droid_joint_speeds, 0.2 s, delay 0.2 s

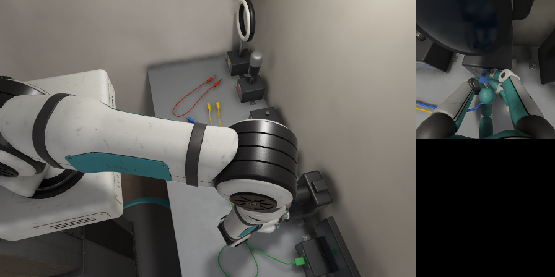R joints 23 82 103 -39 -54 152, 575 -83 49, 73 24 -64, -43 -56 -71, 18, tips 0 17 120, 13 -4 147, 8 9 146, 13 -17 90, -17 -9 149. Torso joints 956. Base. Camera 291 -268 936, 11 49 -87, 97 -23 0

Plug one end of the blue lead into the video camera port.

[0.03, 0.01, 0.09, 0.01, -0.07, -0.07, 0.91, 0.000, 0.000, 0.000, 0.000, 0.000, 0.000, 0.000, 0.000, 0.000, 0.000, 0.000, 0.000, 0.000, 0.000, 0.000, 0.000, 0.000, 0.000, 0.00]
